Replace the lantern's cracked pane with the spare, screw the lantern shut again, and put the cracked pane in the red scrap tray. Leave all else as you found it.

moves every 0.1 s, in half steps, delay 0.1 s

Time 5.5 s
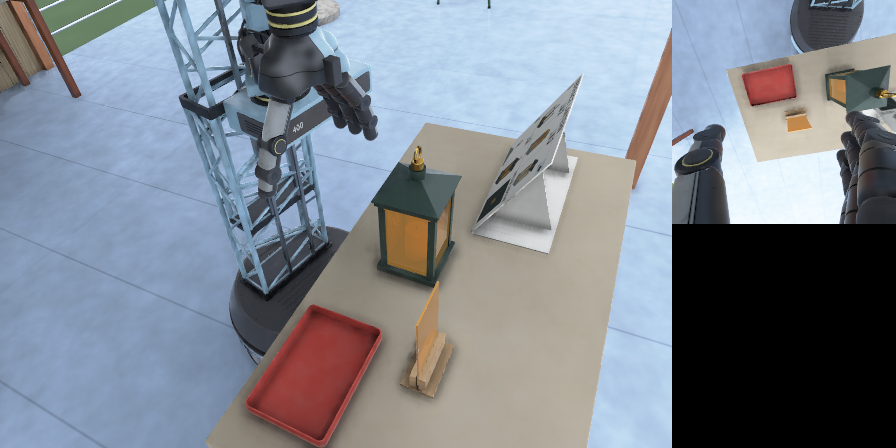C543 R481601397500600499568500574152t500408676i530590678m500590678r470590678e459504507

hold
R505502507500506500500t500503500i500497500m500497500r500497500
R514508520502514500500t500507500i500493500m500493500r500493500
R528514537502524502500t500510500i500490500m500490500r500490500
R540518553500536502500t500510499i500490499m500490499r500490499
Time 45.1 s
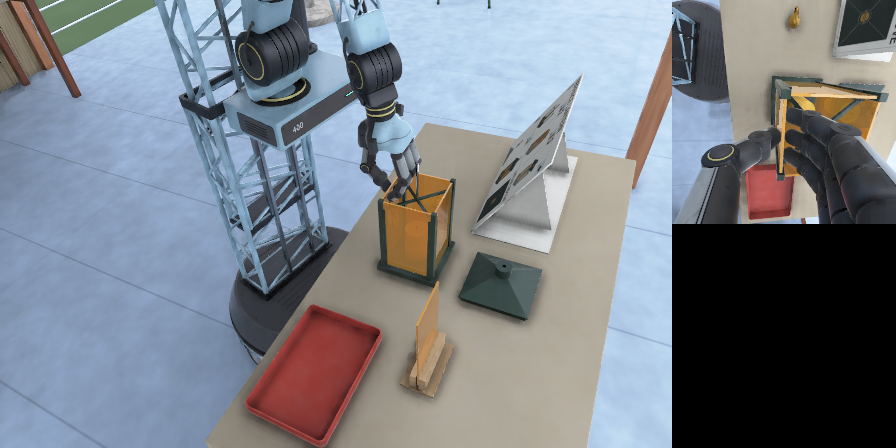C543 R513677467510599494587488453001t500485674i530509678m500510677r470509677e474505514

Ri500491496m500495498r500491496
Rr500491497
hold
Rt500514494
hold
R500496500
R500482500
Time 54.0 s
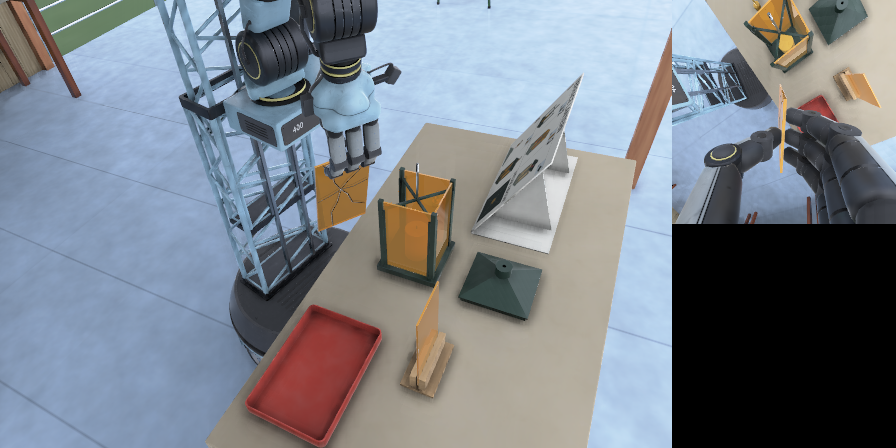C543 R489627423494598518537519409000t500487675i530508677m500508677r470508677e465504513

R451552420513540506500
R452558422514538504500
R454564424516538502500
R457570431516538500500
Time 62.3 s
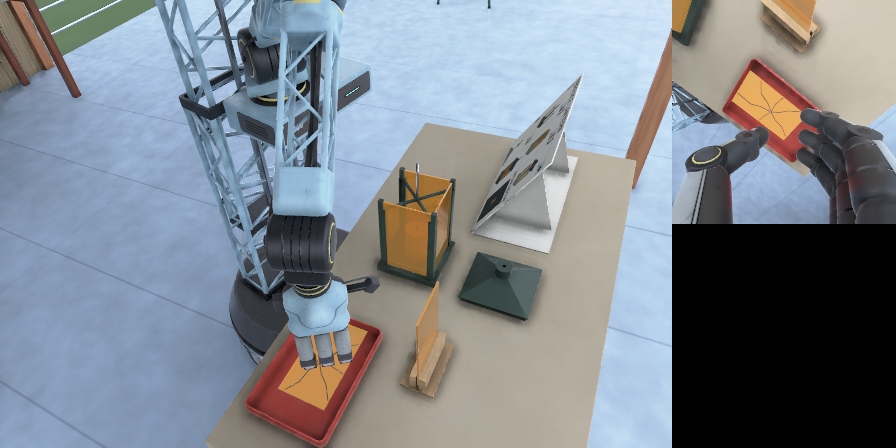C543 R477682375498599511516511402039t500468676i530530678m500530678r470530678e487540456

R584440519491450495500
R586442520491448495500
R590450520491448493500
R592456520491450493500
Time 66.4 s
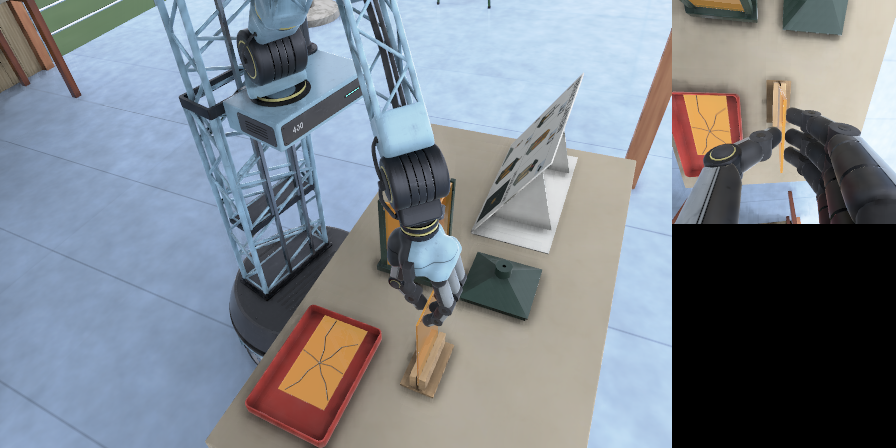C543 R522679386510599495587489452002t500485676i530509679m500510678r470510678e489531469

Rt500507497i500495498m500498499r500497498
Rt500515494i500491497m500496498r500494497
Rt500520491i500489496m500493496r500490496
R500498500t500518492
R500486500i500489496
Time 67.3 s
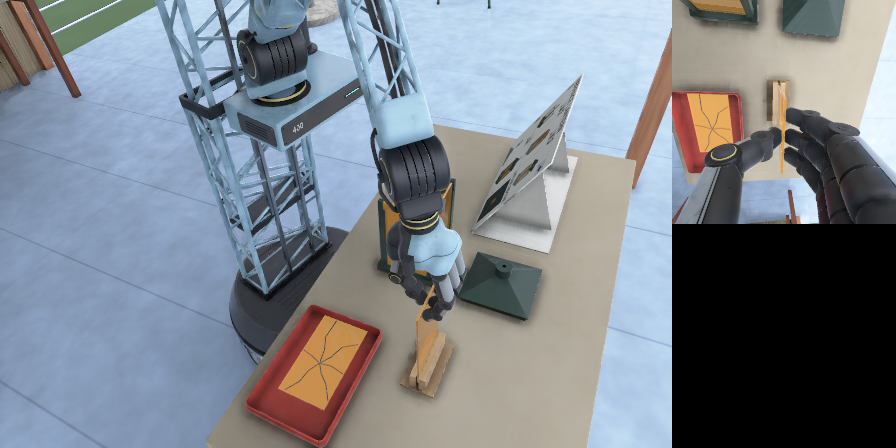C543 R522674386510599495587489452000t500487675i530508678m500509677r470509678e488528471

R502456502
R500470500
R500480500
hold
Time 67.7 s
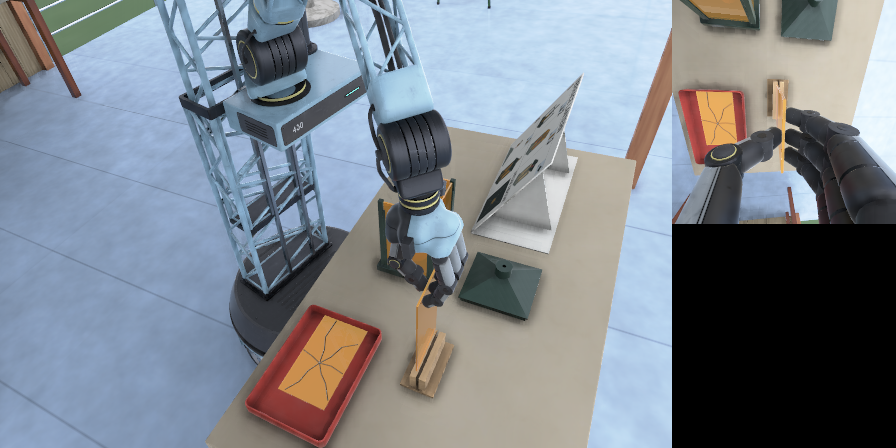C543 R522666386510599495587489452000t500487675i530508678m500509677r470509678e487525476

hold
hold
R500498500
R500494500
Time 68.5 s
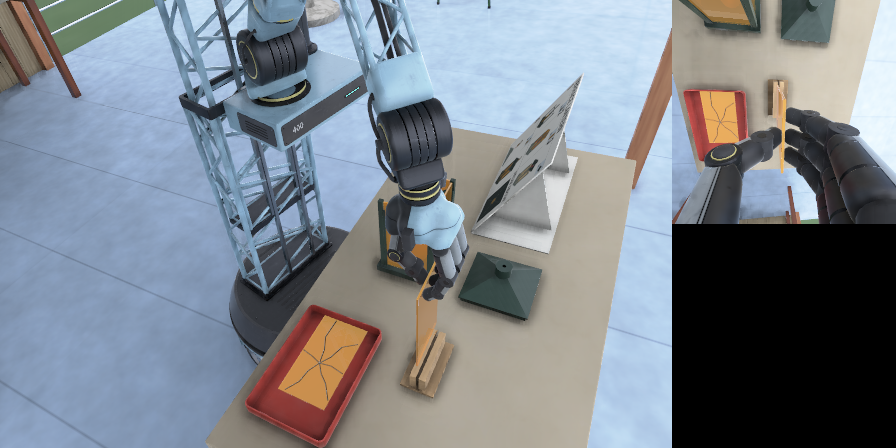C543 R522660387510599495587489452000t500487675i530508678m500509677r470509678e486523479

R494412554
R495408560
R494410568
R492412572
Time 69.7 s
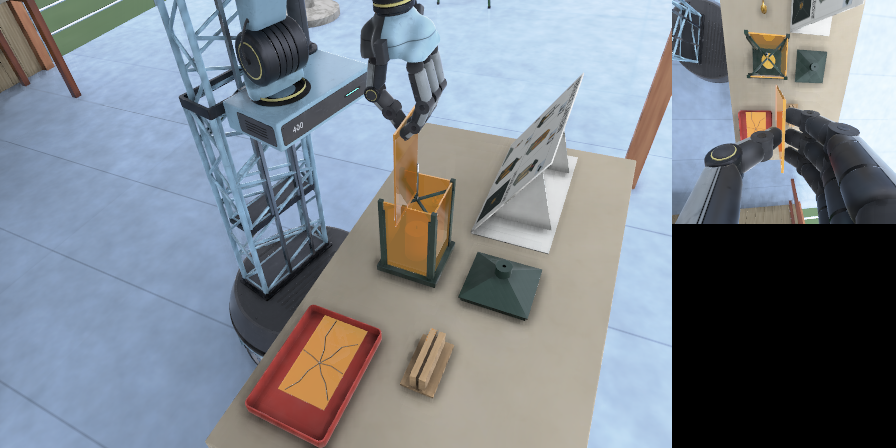C543 R517609432510599494587489452000t500487675i530507678m500509677r470509678e455500529

R491456600
R491474602
R492504594
R493532580
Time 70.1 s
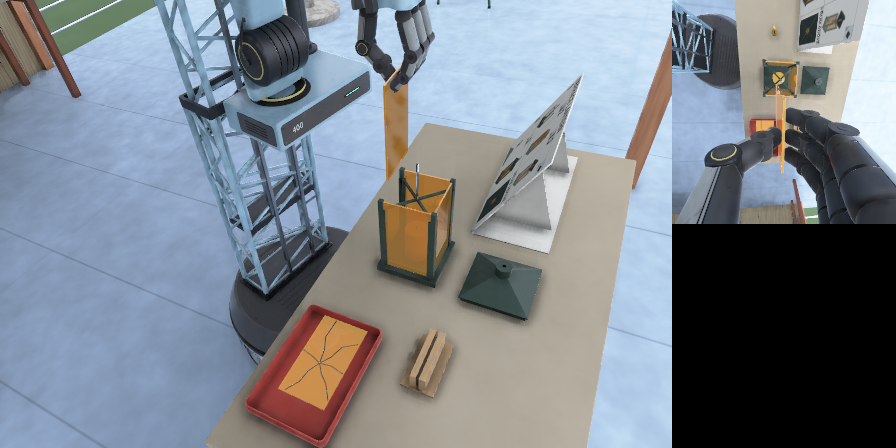C543 R515599453510599494587489452000t500487675i530507678m500509677r470509678e441500545

R496560556
R496576538
R498574520
R497562510
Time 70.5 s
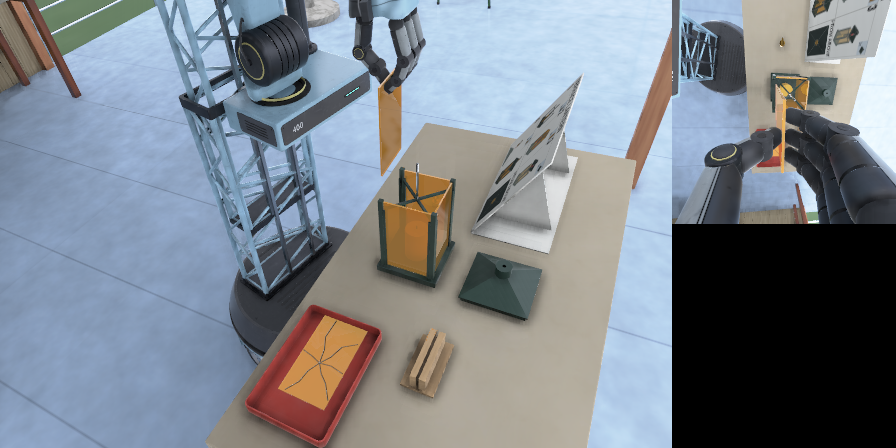C543 R514611466509599495587489452000t500487675i530507678m500509677r470509678e436500550

R498544504
R500528502
R500520500
R500516500
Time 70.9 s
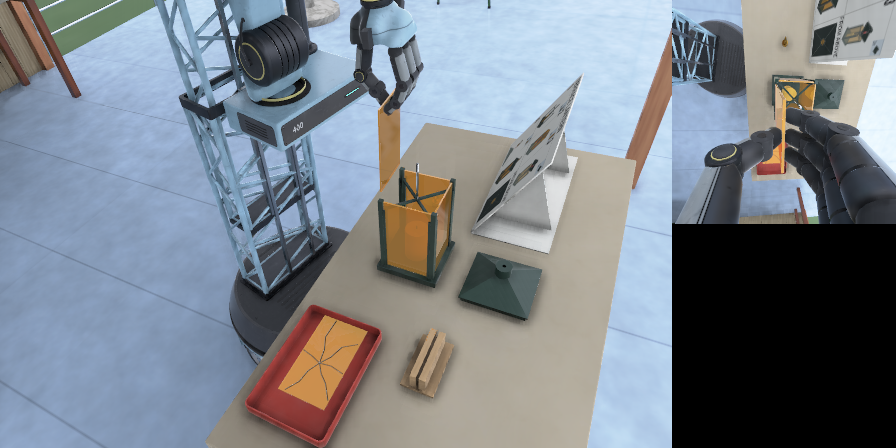C543 R514621467509599495587490452000t500487675i530507678m500509677r470509678e439500547

R500510500
hold
hold
hold
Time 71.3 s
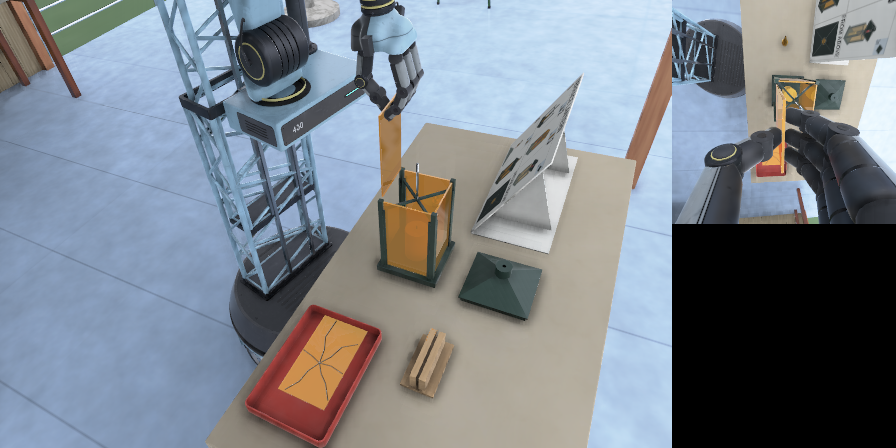C543 R514624467509599495587490452000t500487675i530507678m500509677r470509678e440500546

hold
Ri500488494m500494497
hold
hold
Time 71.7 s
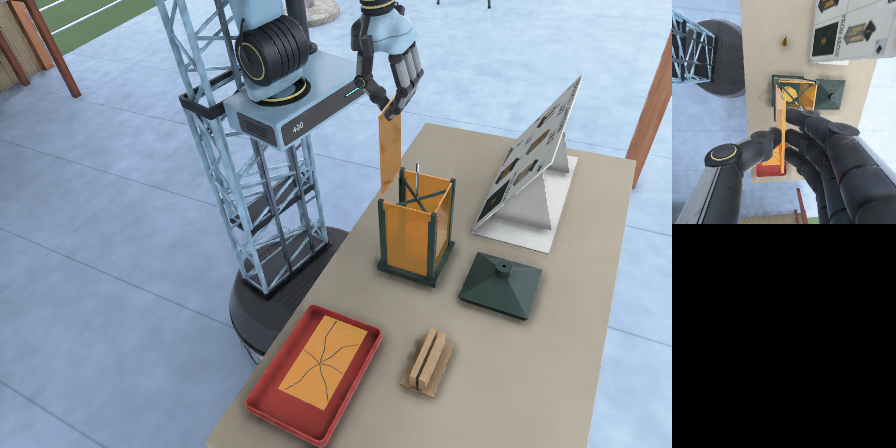C543 R514624467509599495587489452000t500487675i530507678m500509677r470509678e440500546

hold
R500500502500502500500
R502502502500504500500
R502506502500504500500
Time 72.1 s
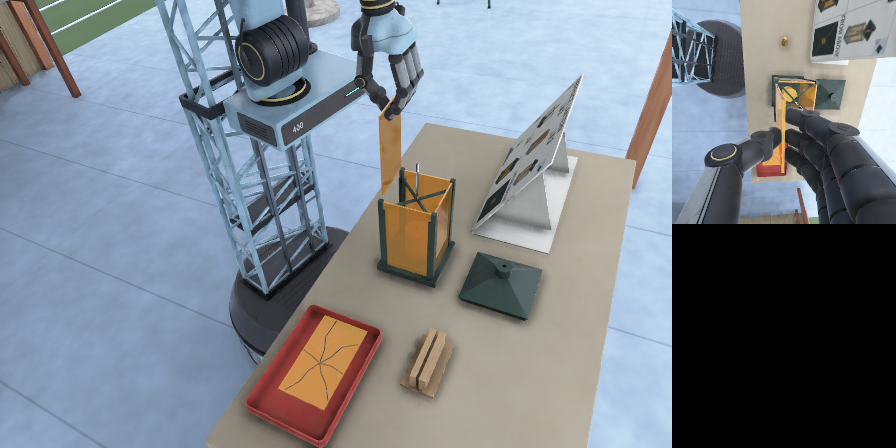C543 R514624468509599495587489451000t500487675i530507678m500509677r470509678e440500546

R500510500
R500510500
R500510500
Ri500489495m500494498r500489495
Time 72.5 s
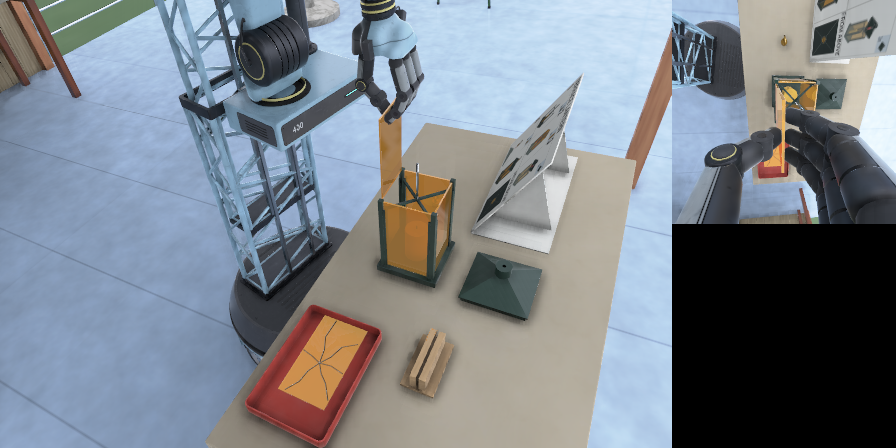C543 R514626468509599495586490450000t500487675i530507678m500509677r470509678e441500546

hold
hold
R500502500
R500504500
R500508500
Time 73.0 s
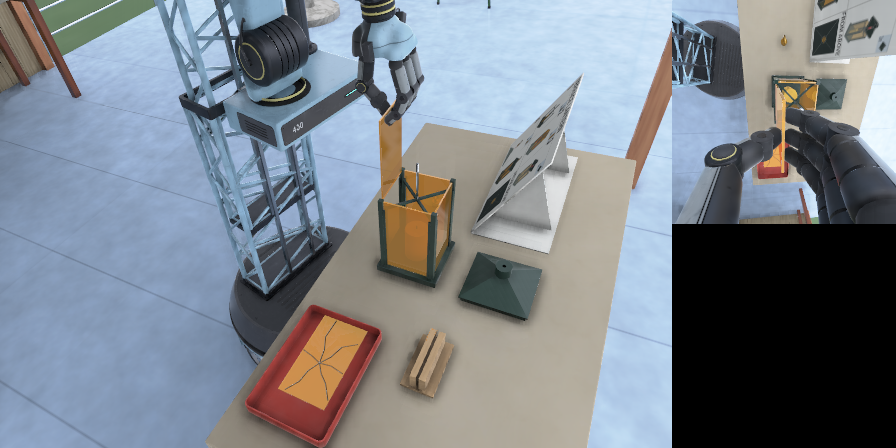C543 R514627468509599495586489450000t500487675i530507678m500509678r470509678e441500545

R500512500
R500516500
R500516500
R498514502
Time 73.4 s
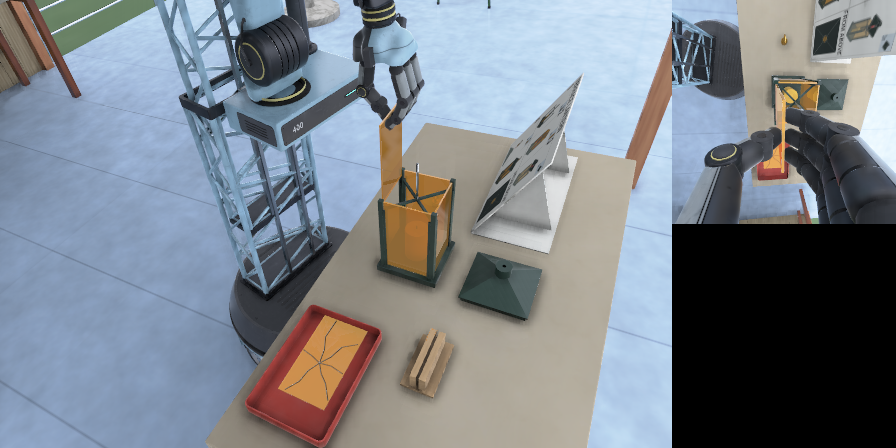C543 R514630468509599495586490450000t500487675i530507678m500509678r470509678e442499544

R498512502
R500506500
hold
hold
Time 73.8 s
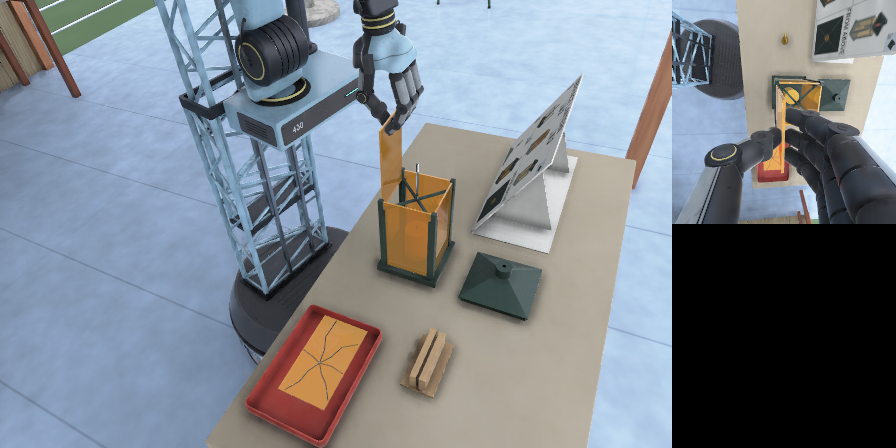C543 R514633468509599495586490450000t500487675i530507678m500509678r470509678e444499543

hold
R500518500
R500538500
R498554498
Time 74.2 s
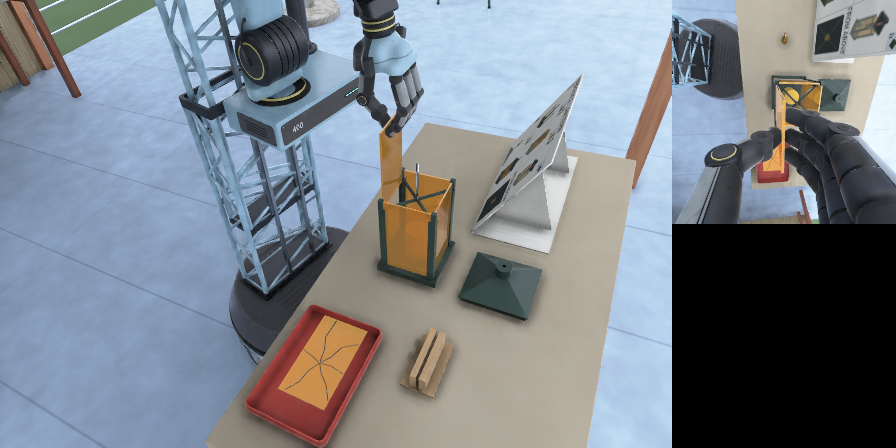C543 R514635468509599495586490450000t500487675i530507678m500509678r470509678e444499542

R498562500
R498572500
R498578500
R500586500
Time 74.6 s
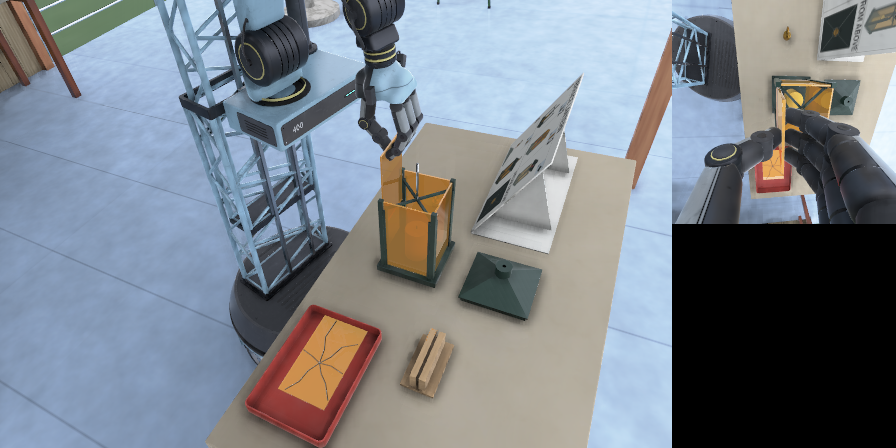C543 R514650467509599495586490450000t500487675i530507678m500509678r470509678e453500534

R500590502
R500582502
R498568500
R498550500
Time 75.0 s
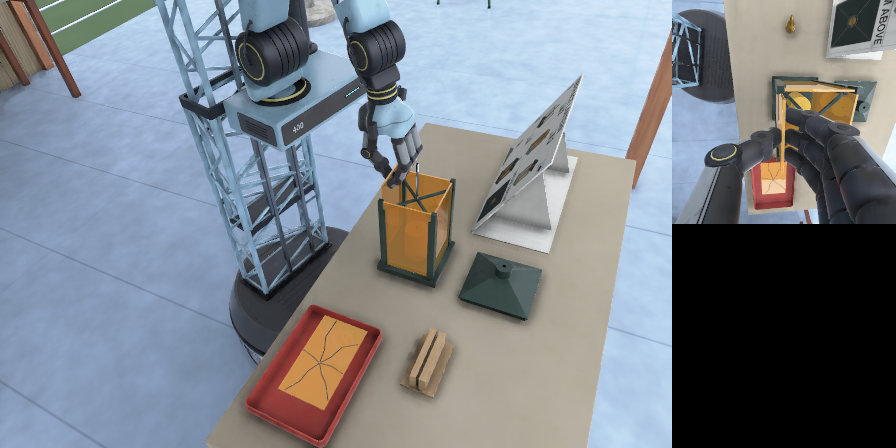C543 R514669468509600495586490450000t500487675i530507678m500509678r470509678e466502521

R500534502
R500522502
R500516500
R500508500
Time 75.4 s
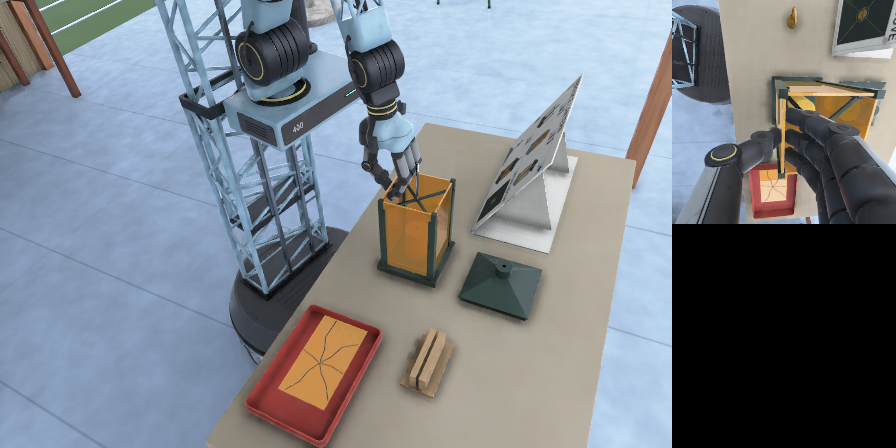C543 R514676468509599495586490450000t500487675i530507678m500509678r470509678e473505514

hold
hold
hold
R500502500t500512495i500491496m500496498r500492497
Rt500504499i500497499m500499500r500497499
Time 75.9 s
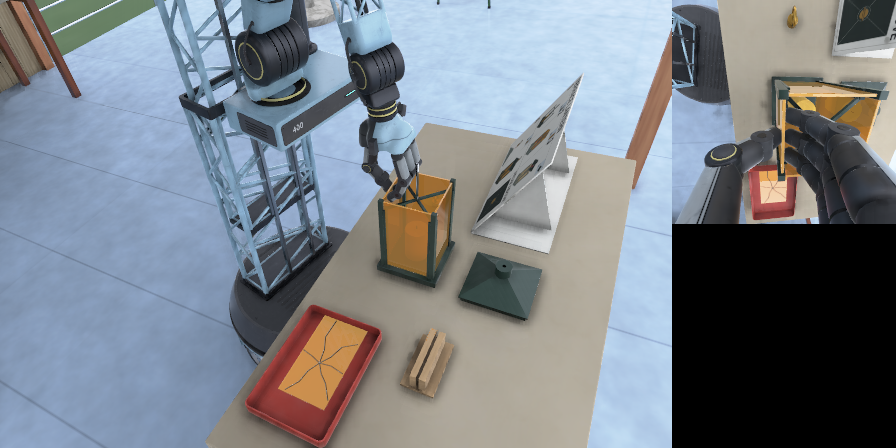C543 R514677468509599495586490450000t500487675i530507678m500509678r470509678e474505513

Rt500499500i500501500m500501500r500501500
hold
Rt500499500i500501500m500501500r500501500
Rm500501500
Rt500497500i500503500m500503500r500503500
Rt500495500i500507500m500507500r500507500
Rt500494500i500508500m500508500r500506500
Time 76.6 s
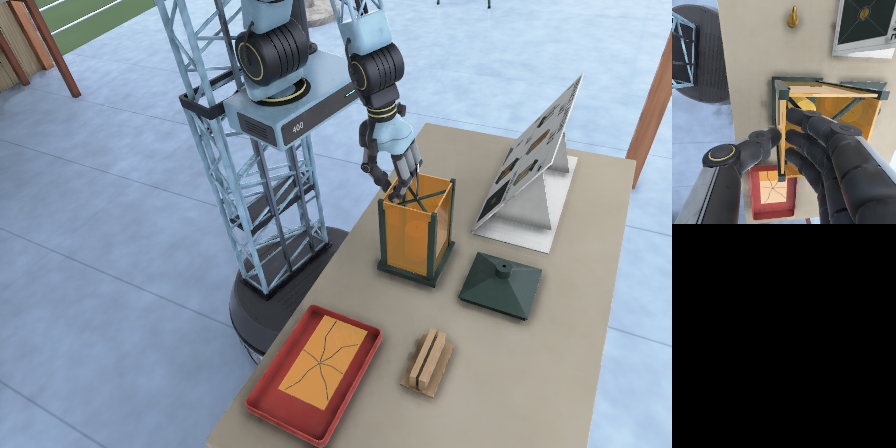C543 R514677468509599495586489450004t500483676i530511678m500511678r470512678e474505513

Rt500497500i500505500m500509500
Rt500499500m500509501r500501500
Rt500501500i500501500m500510501
Rm500510502
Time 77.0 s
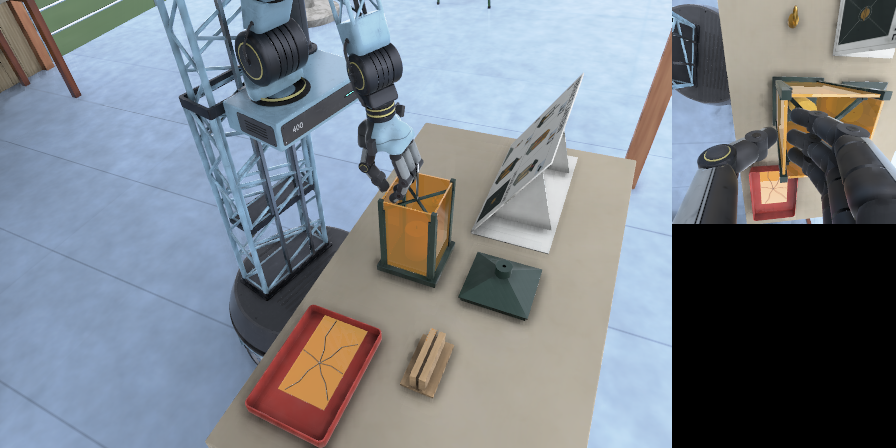C543 R513677468509599495586489450011t500480676i530516678m500514677r470517678e474505512

Rm500510502
hold
R504494496t500498500i500503500m500512502r500502500
R504478496t500494500i500506500m500516501r500506500
R504458496t500491500i500509500m500520501r500509500
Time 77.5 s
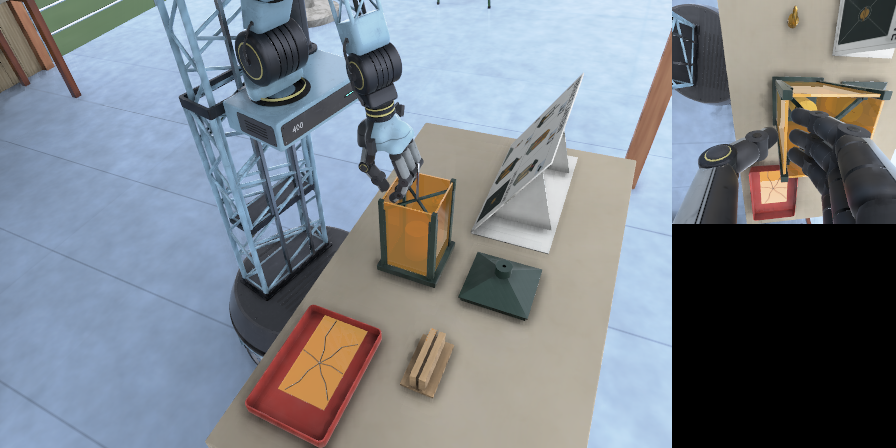C543 R513677468510599495586489450015t500480676i530518678m500518678r470518678e473505513

R500432498t500489500i500511500m500523500r500511500
R498414500t500489500i500511500m500524499r500511500
R502406498t500491500i500509500m500521498r500509500
R513410489t500494500
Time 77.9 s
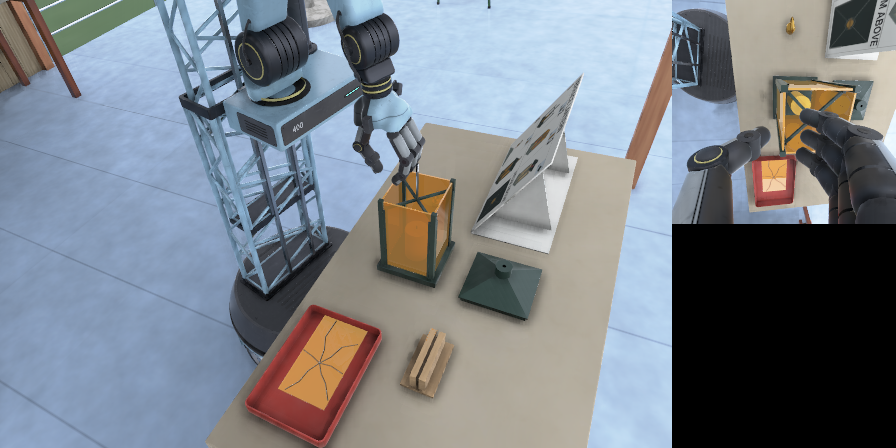C543 R512661468510599494586488450044t500468676i530530678m500535677r470530678e463501524

R537424476m500506500
R561438462m500491501
R582462451502498502500m500487501
R591484444502498502500m500489501
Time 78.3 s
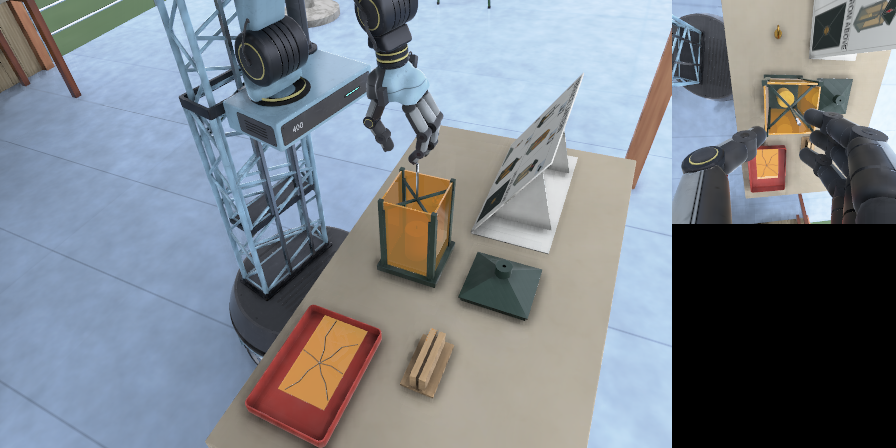C543 R522646463509599494586489450056t500464676i530534678m500543677r470534678e456500531

R593502442
R593516444
R591532446500500500500
R586546447
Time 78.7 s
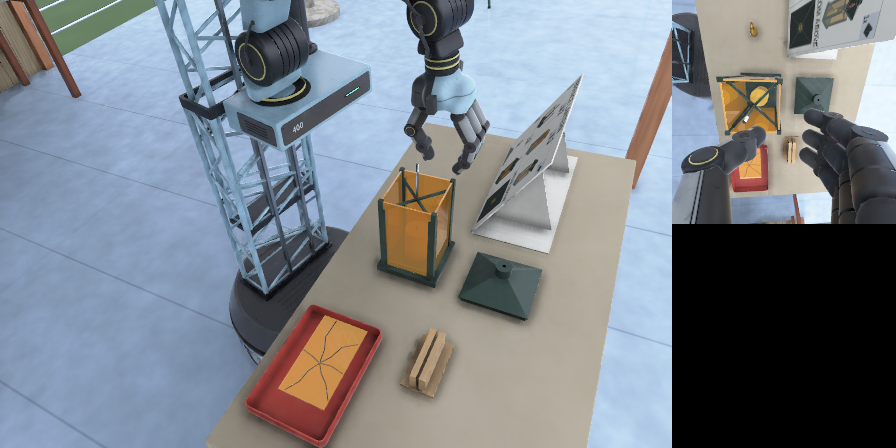C543 R542647451508600496587491451048t500464676i530534678m500535678r470534678e472504519

R580560451
R573568456498498498500
R565578461
R556588466
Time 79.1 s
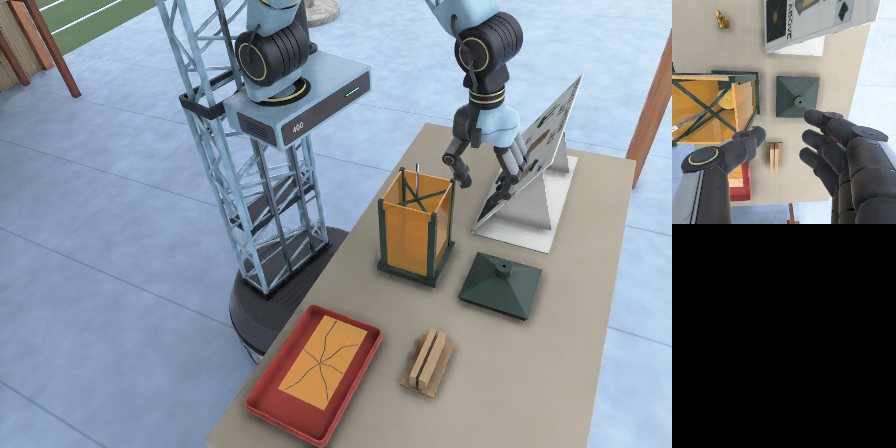C543 R559661441507600496587492452048t500464676i530534678m500535678r470534678e490512504

R546594471500500500500
R539598476
R528602483e561558455
R517598490498498498500e553556460
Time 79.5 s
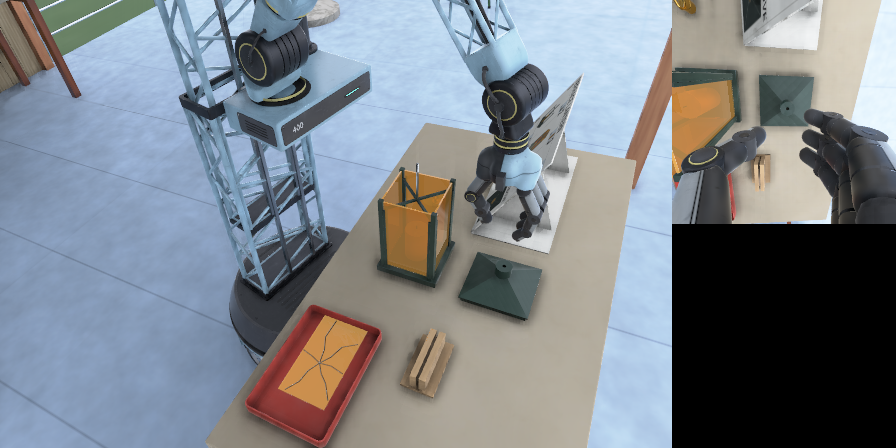C543 R569681435506600497587493451048t500464676i530534678m500535678r470534678e506525492

R511584493
R506568497
R500548500
R498530500
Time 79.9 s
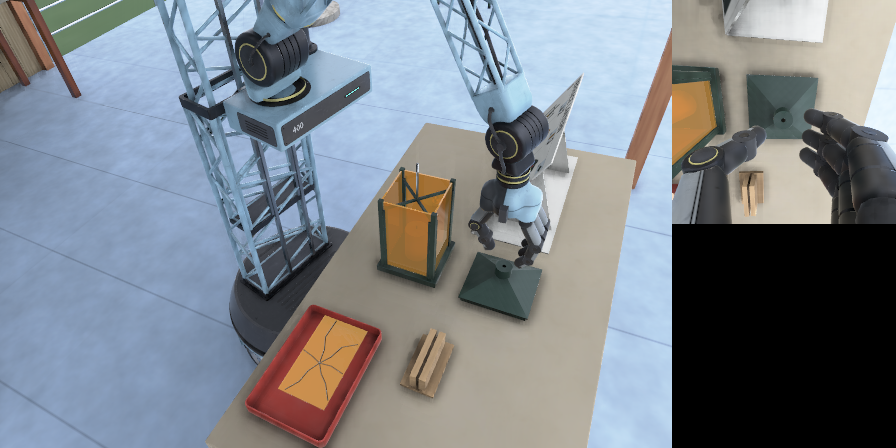C543 R571698434506600497588493452048t500464676i530534678m500535678r470534678e516536484

R498512500
hold
hold
R500500500
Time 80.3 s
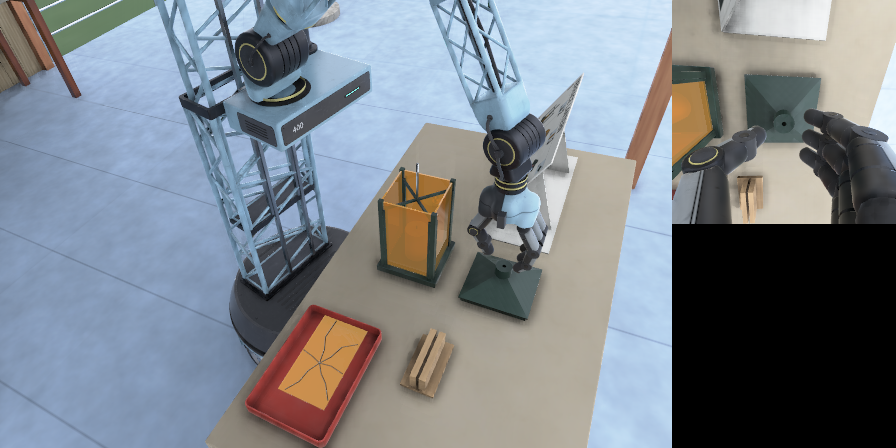C543 R571701434507600496588492452048t500464676i530534678m500535678r470534678e517538483

R500502500
R500512500
R500524500
R500538498
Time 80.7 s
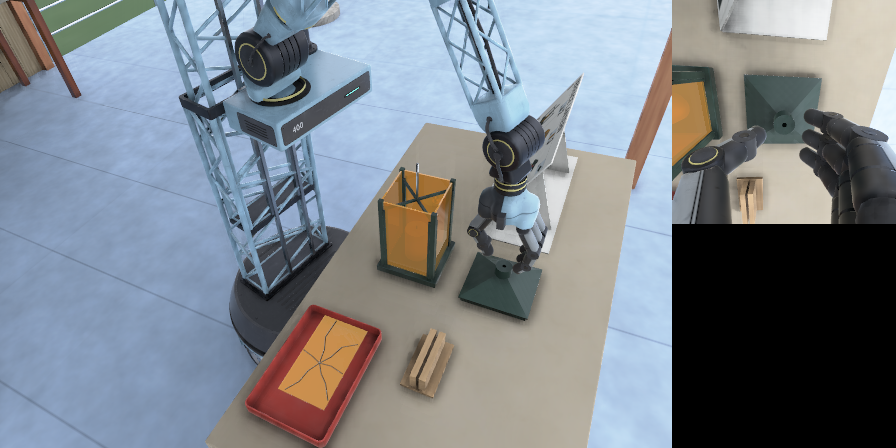C543 R571703434507600496588492452048t500464676i530534678m500535678r470534678e517538482

R500544500
R498538502
R498528502
R498520500
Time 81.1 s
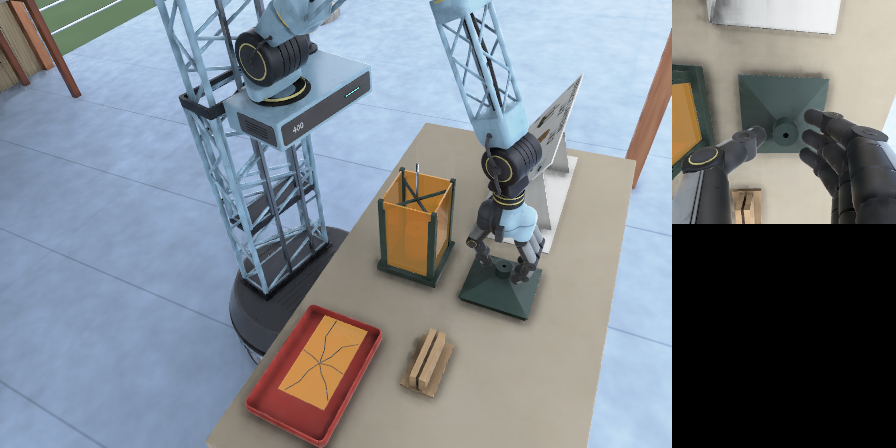C543 R571711434507600496588492452048t500464676i530534678m500535678r470534678e521544479

R500514500
hold
R500502500
R500500500
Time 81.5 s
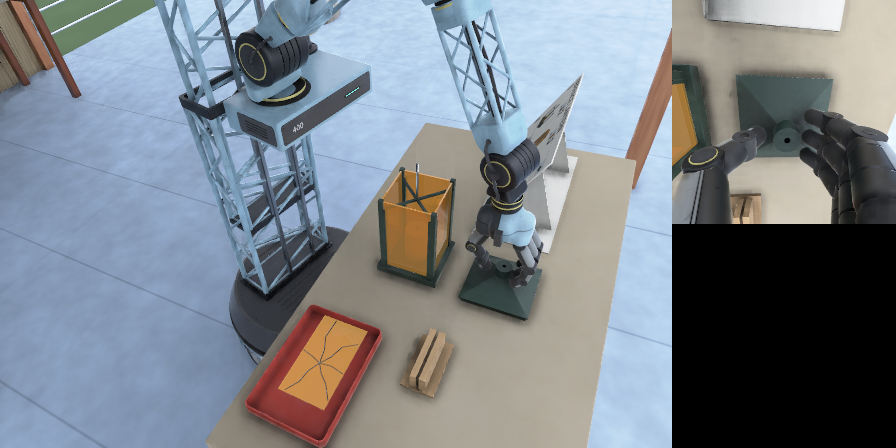C543 R571713434507600496588492452048t500464676i530534678m500535678r470534678e522546478

hold
Rt500502500i500498500m500498500r500498500
Rt500505500i500495500m500495500r500494500
Rt500509500i500492500m500491500r500491500
Rt500511500i500490500m500490500r500489500
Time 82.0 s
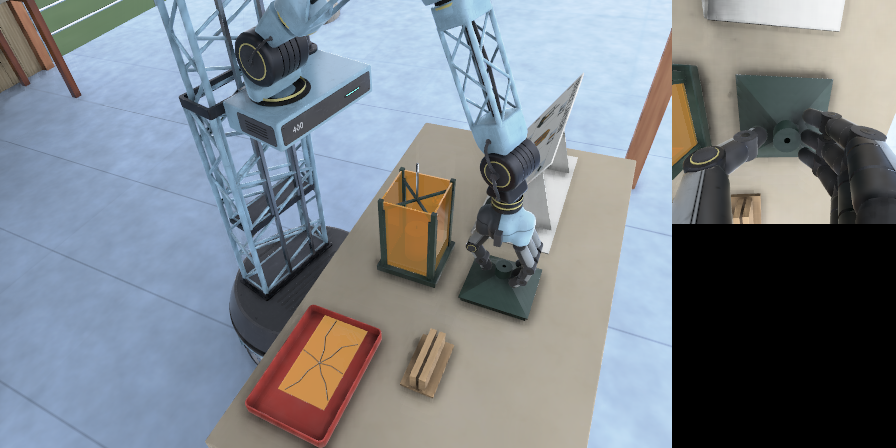C543 R571713434507600496588492452042t500466676i530531678m500532678r470531678e522546478

Rt500512500i500489500m500500499r500489500
Rt500511500i500489500m500502500r500489500
Rt500505498i500500499m500494499r500499499
Rt500509495i500499498m500486497r500499498
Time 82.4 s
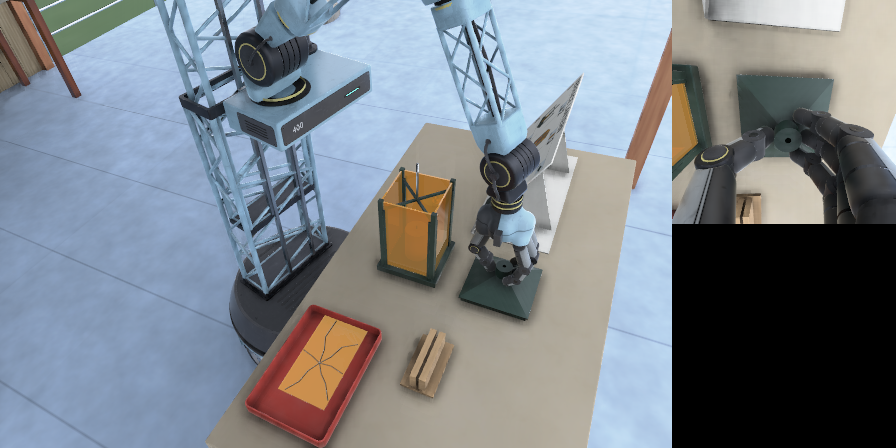C543 R571713434507600496588492452033t500476677i530519678m500532679r470518678e522546478

Rt500513493i500497497m500482495r500497497
Ri500496498m500484496
Rt500516494i500495499m500482496r500494499
Rr500496499
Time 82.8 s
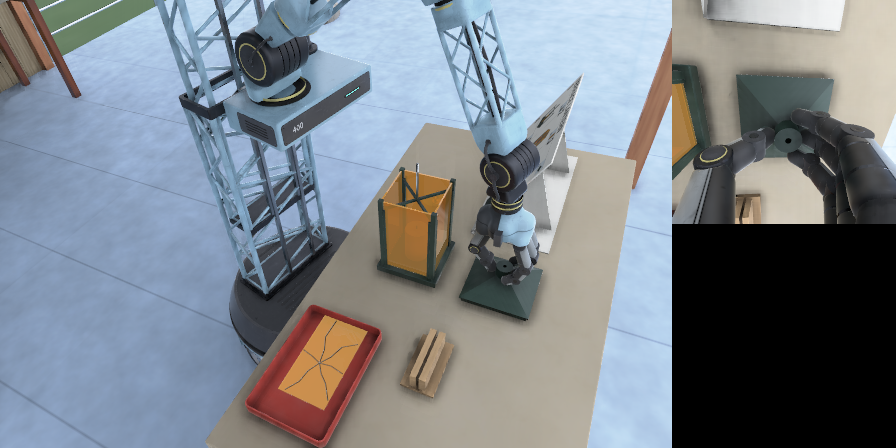C543 R571714434507600496588492452030t500477675i530517675m500530678r470516675e522546477

hold
R500496500i500498500m500480495
R500482500
R500464500
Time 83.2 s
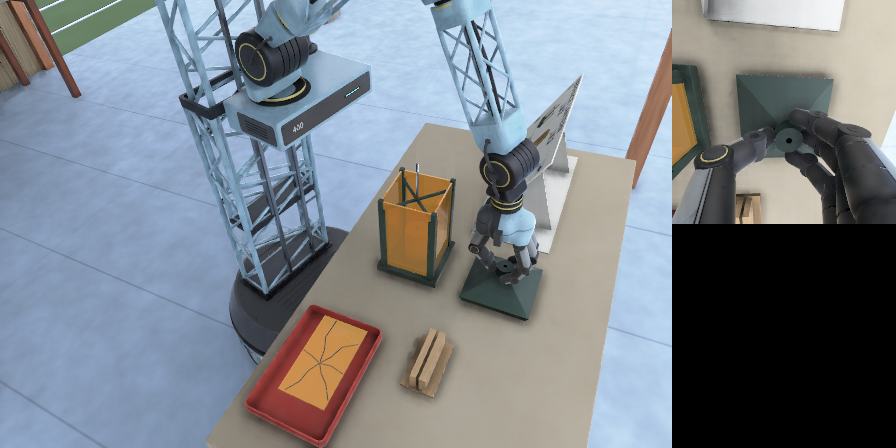C543 R571713434507600496588492452030t500478675i530514675m500531679r470513675e522546478

R500446500
R500438500i500499500m500478494r500499500
R500450500
R500468498
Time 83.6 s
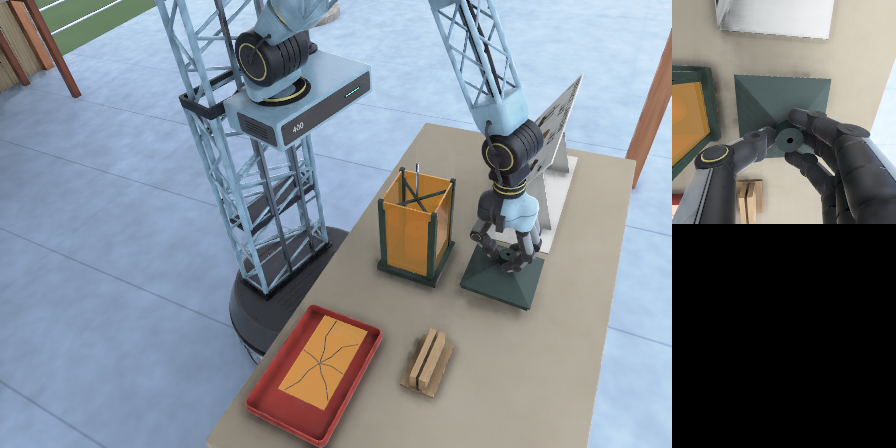C543 R571702434507600496588492452030t500478675i530513675m500532680r470512675e518539481

R500484498
hold
hold
hold
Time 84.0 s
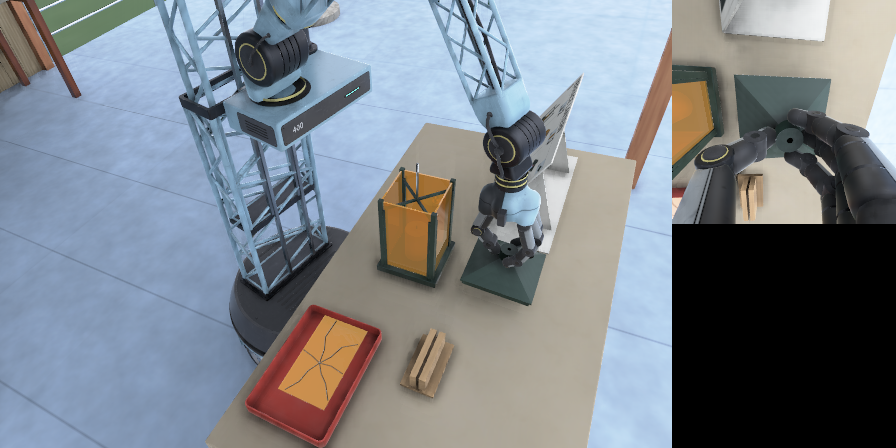C543 R571699434507600496588492452030t500478675i530513675m500532680r470512675e516537483

R500480500
R498456502
R496426502
R494408503t500514495m500477493r500499500
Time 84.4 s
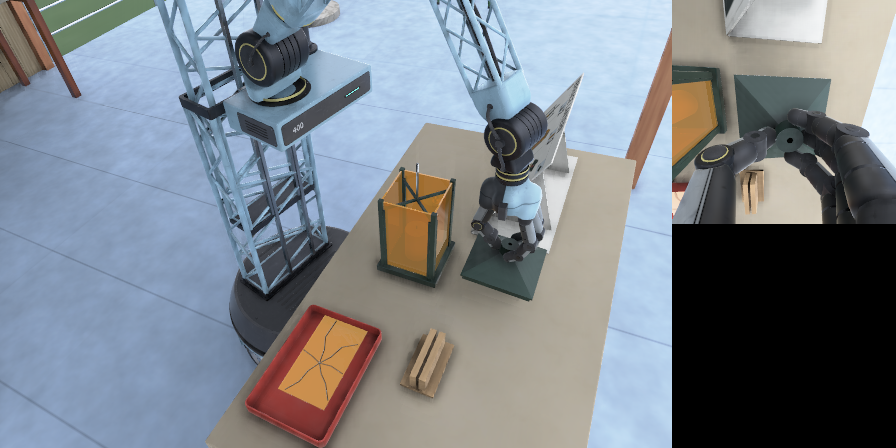C543 R570694434507600496588492452030t500478675i530513675m500532680r470512675e514535485

R491394505500500498500
R487388509
R481386512500500500500
R474388515500500500500
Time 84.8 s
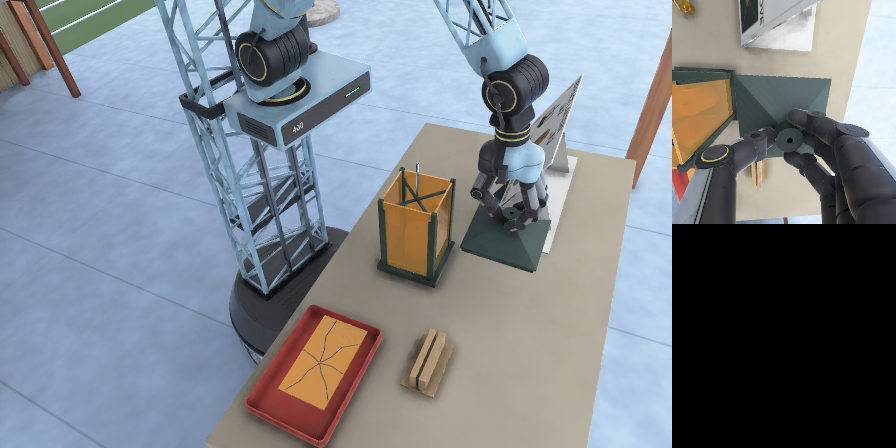C543 R568671435508600496587491452030t500478675i530513675m500532680r470511675e504523493

R470392519
R463394522500500500500
R455398527500500500500
R448402532500500500500
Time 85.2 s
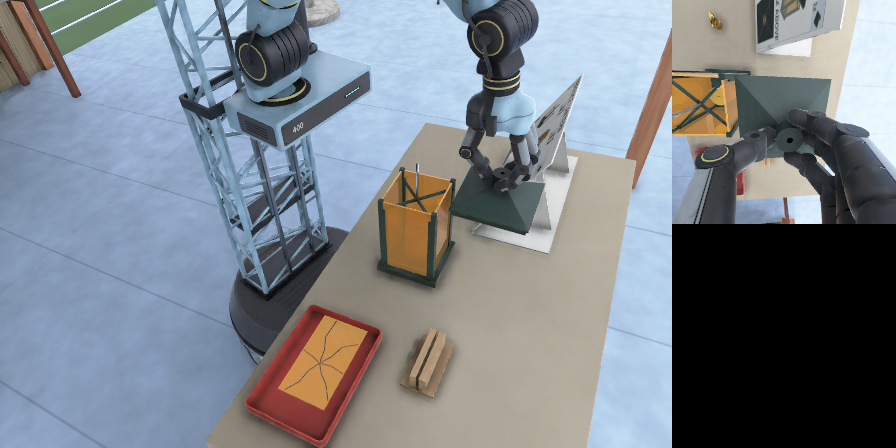C543 R561648439509599495587489452030t500478675i530513675m500532680r470511675e489512505

R439410538500500500500
R431420543500500500500
R422434550
R416452553500500500500
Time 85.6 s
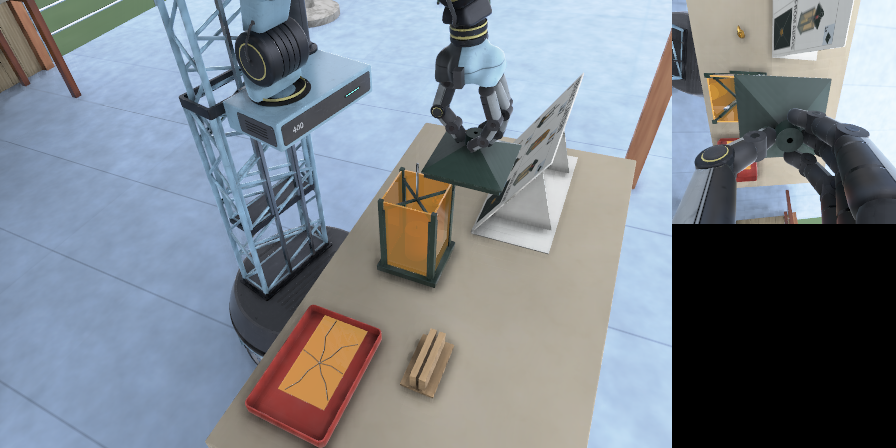C543 R547630448510599494587488452030t500478675i530513675m500532680r470511675e471503519

R411478555
R416504553500500500500
R433534541
R455552527
